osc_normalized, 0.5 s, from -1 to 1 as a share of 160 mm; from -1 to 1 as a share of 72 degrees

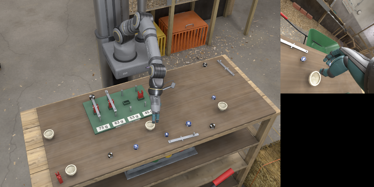R 647 -58 118, -1 -1 -100, 87 -49 -1, 23, tips 12 21 105, 20 57 106, 5 58 106. Base. Camera 1423 -440 1160, -65 26 -72, 37 93 -1

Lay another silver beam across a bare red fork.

[0.363, 0.303, -0.337, 0.007, 0.000, 0.227, 0.41, 0.000, 0.000, 0.000, 0.000, 0.000, 0.000, 0.000, 0.000, 0.000, 0.000, 0.000, 0.000]
